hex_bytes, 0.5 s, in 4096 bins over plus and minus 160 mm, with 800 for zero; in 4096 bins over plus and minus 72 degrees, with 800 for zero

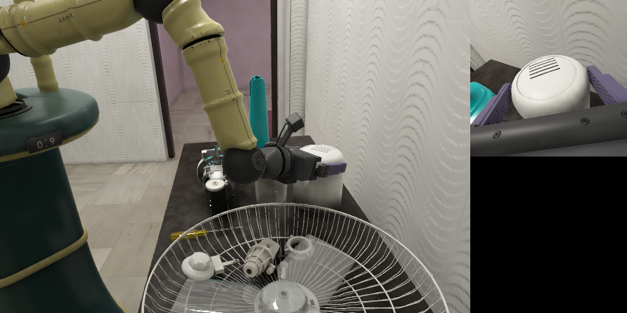R 163 312 664, 72 29 63, 65 2 -76, 108. Camera 1181, -2 41 91, 100 6 0

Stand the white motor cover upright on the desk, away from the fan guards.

7968068218008008001C2
